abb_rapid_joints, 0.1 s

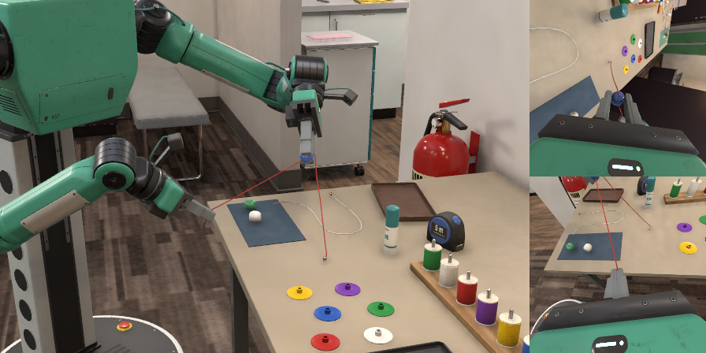R joints 30 22 -25 106 -117 76 -29, 612 -67 957, 30 73 -61, 92 -38 0, 0. L joints 51 42 -43 104 -109 61 73, 679 154 1035, 48 -61 -63, 26 -59 77, 24. Torso joints 663. Camera 1476 -874 1480, -62 70 -36, 75 66 -1
T_ROB_R: MoveAbsJ [29.5,21.8,-24.8,106.2,-117.4,75.7,-29.2], vmax, fine, tool0;
T_ROB_R: g_MoveTo 0.0;
T_ROB_L: MoveAbsJ [50.5,42.5,-43.5,103.7,-109.0,60.9,73.4], vmax, fine, tool0;
T_ROB_L: g_MoveTo 23.6;
Set_torso [663.0];

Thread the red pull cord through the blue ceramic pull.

T_ROB_R: MoveAbsJ [27.0,26.1,-20.5,109.0,-113.0,77.4,-31.1], vmax, fine, tool0;
T_ROB_R: g_MoveTo 0.5;
T_ROB_L: MoveAbsJ [51.9,43.3,-41.8,102.3,-105.7,63.2,75.7], vmax, fine, tool0;
T_ROB_L: g_MoveTo 0.0;
Set_torso [663.9];
